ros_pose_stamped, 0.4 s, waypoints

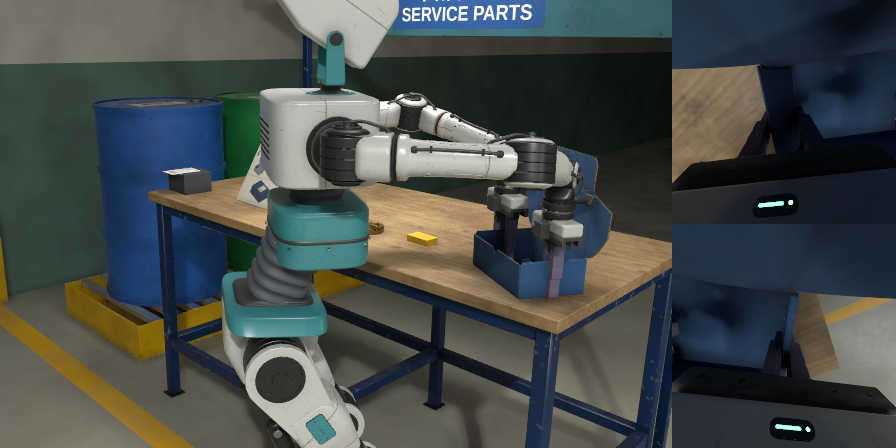R 538 -114 15, 0 1 -100, 1 -100 -1, 9. L 529 104 21, 0 0 -100, 2 -100 0, 44. Base. Camera -214 -1389 542, 20 94 -26, 98 -21 1
right_pose: {position: {x: 0.5382, y: -0.1138, z: 0.0149}, orientation: {x: -1.000, y: -0.007, z: -0.002, w: 0.005}}
right_gripper: {position: 0.0091}
left_pose: {position: {x: 0.5289, y: 0.1042, z: 0.0213}, orientation: {x: -1.000, y: -0.010, z: 0.001, w: 0.000}}
left_gripper: {position: 0.0440}
base: {forward: 0.0000, left: 0.0000, turn_left: 0.000}

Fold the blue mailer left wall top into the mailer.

right_pose: {position: {x: 0.5372, y: -0.1159, z: 0.0069}, orientation: {x: -1.000, y: -0.006, z: 0.000, w: 0.001}}
right_gripper: {position: 0.0068}
left_pose: {position: {x: 0.5293, y: 0.1129, z: 0.0228}, orientation: {x: -1.000, y: -0.009, z: 0.001, w: -0.001}}
left_gripper: {position: 0.0334}
